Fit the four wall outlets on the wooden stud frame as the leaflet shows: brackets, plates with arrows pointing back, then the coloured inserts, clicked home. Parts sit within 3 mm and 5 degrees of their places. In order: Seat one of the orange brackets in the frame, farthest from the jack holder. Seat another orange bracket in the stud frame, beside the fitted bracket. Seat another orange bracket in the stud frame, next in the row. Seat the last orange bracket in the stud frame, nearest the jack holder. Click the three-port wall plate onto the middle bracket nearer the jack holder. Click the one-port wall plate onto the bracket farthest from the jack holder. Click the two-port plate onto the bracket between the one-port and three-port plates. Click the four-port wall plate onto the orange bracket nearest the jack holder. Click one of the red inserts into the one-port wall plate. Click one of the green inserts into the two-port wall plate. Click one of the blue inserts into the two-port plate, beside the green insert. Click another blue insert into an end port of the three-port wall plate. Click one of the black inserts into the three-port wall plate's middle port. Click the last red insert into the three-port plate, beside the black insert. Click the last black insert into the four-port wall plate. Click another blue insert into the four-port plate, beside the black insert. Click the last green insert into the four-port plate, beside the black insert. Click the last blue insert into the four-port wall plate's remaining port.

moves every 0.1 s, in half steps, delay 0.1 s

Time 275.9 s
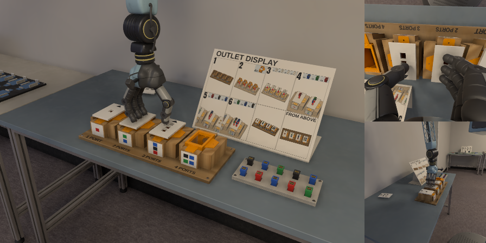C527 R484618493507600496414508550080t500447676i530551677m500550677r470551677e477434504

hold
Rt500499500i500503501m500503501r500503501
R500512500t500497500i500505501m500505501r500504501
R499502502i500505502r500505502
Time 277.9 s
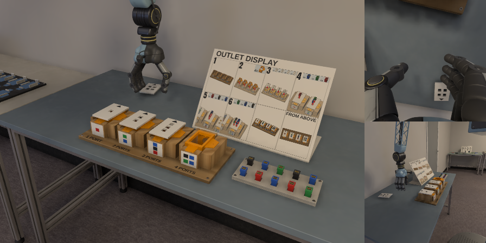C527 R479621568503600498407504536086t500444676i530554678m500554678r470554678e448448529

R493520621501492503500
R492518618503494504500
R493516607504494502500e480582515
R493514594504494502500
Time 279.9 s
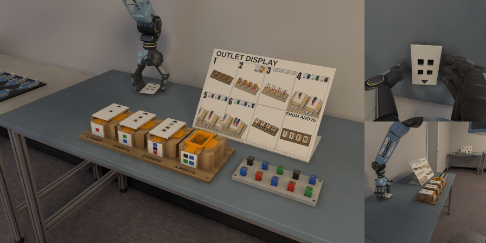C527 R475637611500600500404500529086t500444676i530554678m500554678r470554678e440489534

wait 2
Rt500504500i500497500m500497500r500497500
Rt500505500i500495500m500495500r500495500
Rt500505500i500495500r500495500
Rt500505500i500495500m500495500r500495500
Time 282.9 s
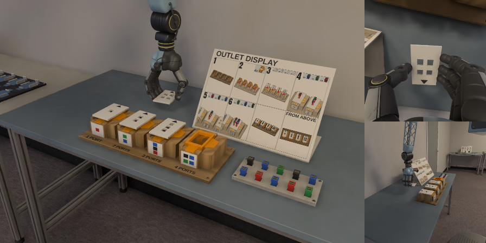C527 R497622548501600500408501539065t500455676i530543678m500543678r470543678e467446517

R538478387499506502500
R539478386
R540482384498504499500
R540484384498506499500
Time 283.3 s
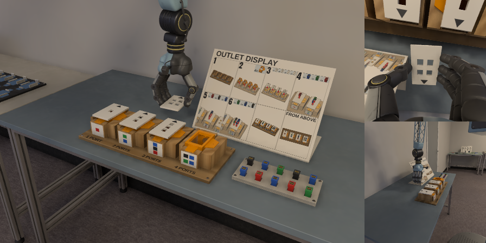C527 R505617523500600500409500542065t500455676i530543678m500543678r470543678e480438503

R538488383499506502500
R540490384500506500500
R542496385500506500500
R539500386499506502500
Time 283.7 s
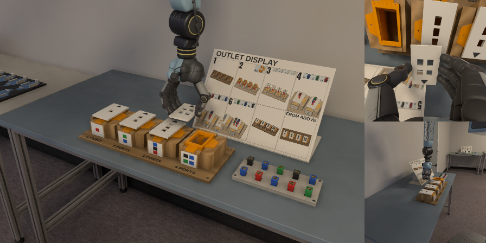C527 R514615498501600500411501546065t500455676i530543678m500543678r470543678e491433486

R536500391497506501500
R533502398498504499500
R526502422500504500500
R519502447
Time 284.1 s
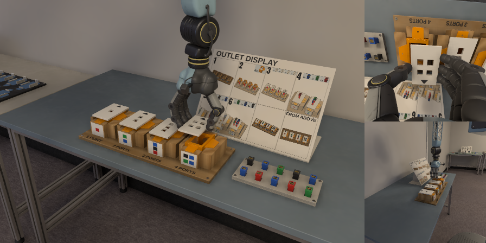C527 R522615475501600500413501549065t500455676i530543678m500543678r470543678e501433468

R509500471
R503500490
hold
hold
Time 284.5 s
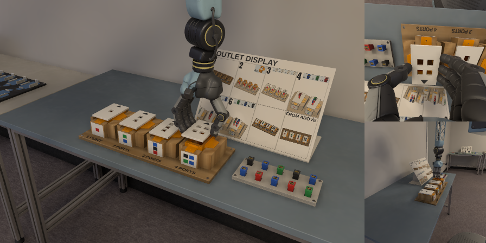C527 R523616470500600500413500550065t500455676i530543678m500543678r470543678e504433461

R501506498501500498500
R499512497
R498516499
R500518500
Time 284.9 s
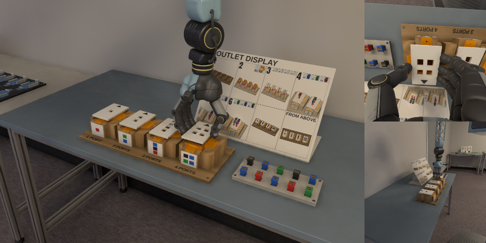C527 R523617470501600500413501550065t500455676i530543678m500543678r470543678e504434461

R500516500
R500512500
R500508500
R500506500
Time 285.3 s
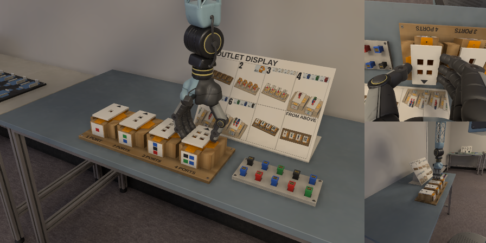C527 R524621470501600500413501550065t500455676i530543678m500543678r470543678e505437462

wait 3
Rt500507499i500496500m500496500r500496500
Rt500499500i500499500m500499500r500499500
Ri500501500m500501500r500501500
hold
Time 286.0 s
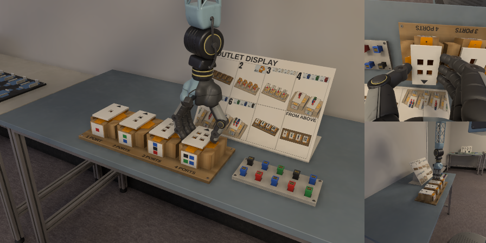C527 R524621470501600500413501550067t500453676i530543678m500543678r470543678e505438462

Rt500499500i500501500m500501500r500501500
Ri500502500m500501500r500501500
Rt500495500i500505500m500505500r500505500
Rt500493500i500507500m500507500r500507500
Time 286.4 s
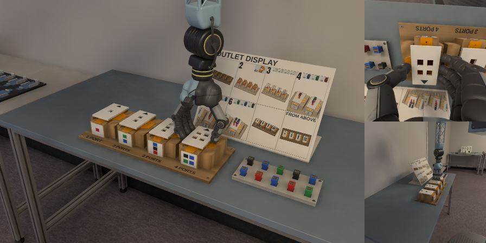C527 R524621470501600500413501550069t500452676i530545678m500545678r470545678e505438462

hold
Rt500497500r500503500
hold
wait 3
R500482500
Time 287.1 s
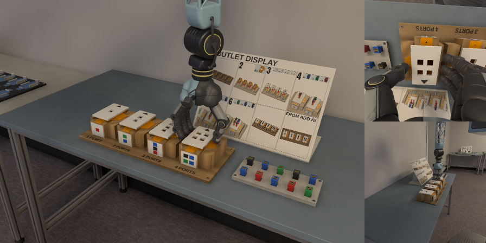C527 R524621470501600500413501550081t500447676i530551678m500551678r470551678e505438462

R504468497
R522470486498500495500
R545484475495500491500
R556492471492500489500
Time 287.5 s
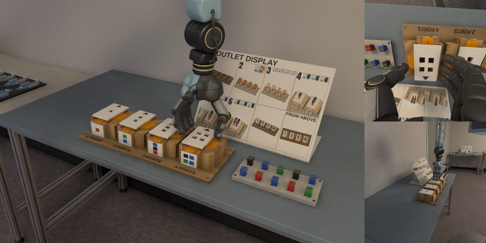C527 R525616468503600500413502550081t500447676i530551678m500551678r470551678e504433461

R553498472492500489500
R530510483
R510520494
R501524498
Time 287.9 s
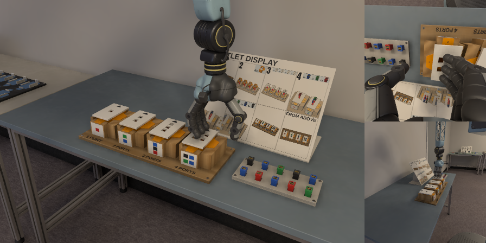C527 R536616463509600495414510550081t500447676i530551678m500551678r470551678e504435464

R500520500
R500522500
hold
hold
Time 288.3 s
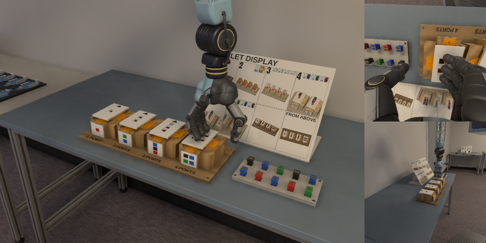C527 R536618463507600496414508550081t500447676i530551678m500551678r470551678e505436461

R501508498i500500501m500500501
R500496500
R498474499
R497456501m500499500r500499500
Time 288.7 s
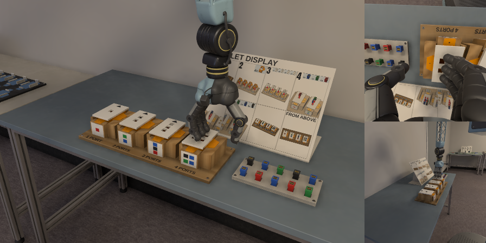C527 R536618463507600496414508550082t500447676i530552678m500552678r470552678e505436461

R499456502
R500470500
R501486498
hold
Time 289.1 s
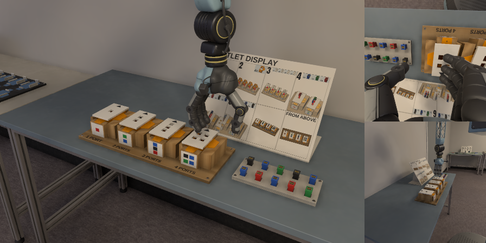C527 R536609463509599495414510550081t500447676i530551678m500551678r470551678e502428463

hold
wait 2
Rt500494502i500511501m500506501r500510501
Rt500482504i500528500m500517503r500531500
Rt500472502i500554490m500531501r500558488
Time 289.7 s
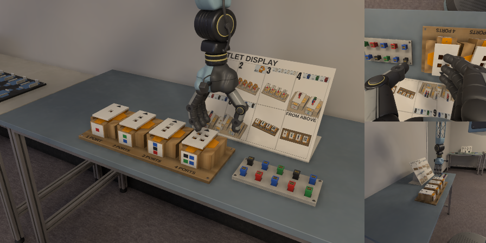C527 R536609463509599495414510550083t500445676i530553679m500552679r470553679e502428463

Rt500469499i500558480m500530499r500550486
Rt500477497i500534485m500519498r500536483
Rt500489498i500516489m500510498r500520487
Rt500494498i500509493r500512491
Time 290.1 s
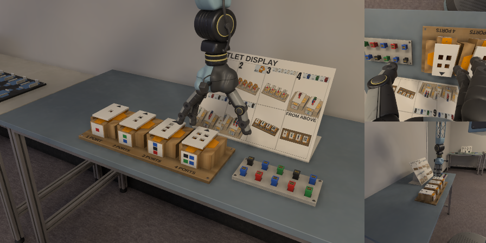C527 R536609463509599495414510550150t500413678i530615665m500586680r470613666e502428463

Ri500506495m500502499
R500500500500502500500t500500499i500505496m500499499
R506502496500510500500t500504500i500503498m500495500
R514506489501520503500t500508500m500492500
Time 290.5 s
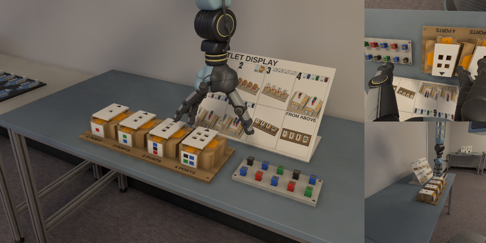C527 R536609463509599495414510550152t500408676i530622658m500589678r470625657e502428463

R524512478503538504500t500509500m500491500
R533516469505556504500t500510499m500490499
R541522464505570504500t500509499m500490499
R548526459506578505500t500507499m500490499
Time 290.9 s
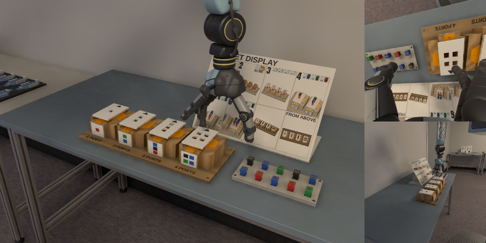C527 R541611459505600495431507572135t500419677i530625657m500578678r470624657e505431458

R550530455507582503500t500506500m500490500
R549532453508582502500t500506500m500490500e524544454
R548534456509580500500t500507500m500489501e522546458
R549534457510580498500t500508499m500489500
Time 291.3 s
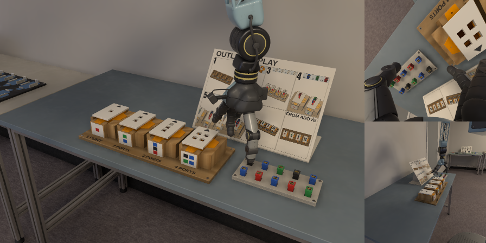C527 R551618449500600498485502599114t500427676i530625657m500565678r470624657e510440448

R544532459508572497500t500509500m500489500
R537528464505562498500t500509500m500489500
R526520477504544497500t500509500m500489500
R515512487504526497500t500509500m500489500
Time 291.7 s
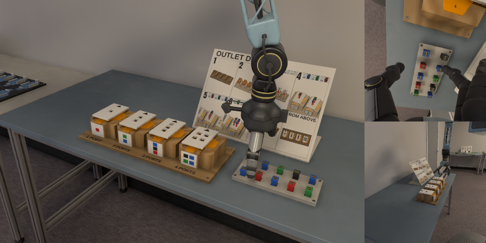C527 R561624441501600503539497592091t500436676i530625657m500551678r470624657e514449440

R506504492501512498500t500509500m500488500
Rt500509500m500488500
R499500502t500509500m500488500
R500500500t500510500m500489500
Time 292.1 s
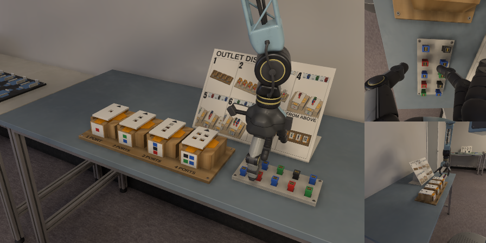C527 R563626439502600504550495586067t500447676i530625657m500537678r470624657e515451439

Rt500511500m500495500
Rt500512500m500495500
Rt500512500
Rt500512500
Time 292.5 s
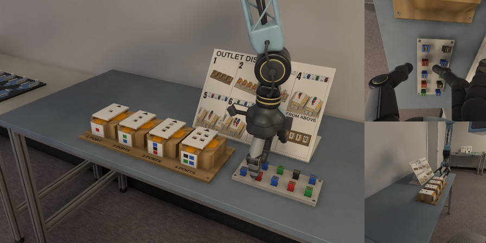C527 R563626439502600504550495586046t500458676i530625657m500528678r470624657e515451439

Rt500501500m500498500
R500500500t500504499i500498501m500492498r500499501
R500502500t500503500i500499500m500499500r500500499
R502504501t500505500i500501499m500502501
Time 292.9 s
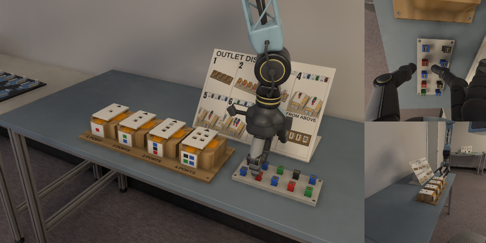C527 R563626439502600504550495586034t500466676i530624658m500523678r470624657e515451439

R502504501t500505500m500504501
R502506501t500503499i500500501m500496499r500503498
R502512501t500502500i500500501m500501500r500505496
R502518501
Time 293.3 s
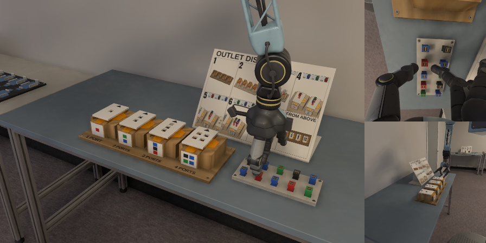C527 R563627439502600504550495586029t500471676i530625656m500524678r470620661e515452439

R499526502
R499528502
R500522500
R500512500
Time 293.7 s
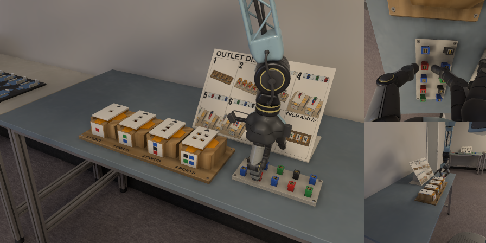C527 R563632439502600504550495586029t500472676i530624657m500525678r470624658e515457439

R500504500
hold
hold
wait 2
Rt500503500m500497500
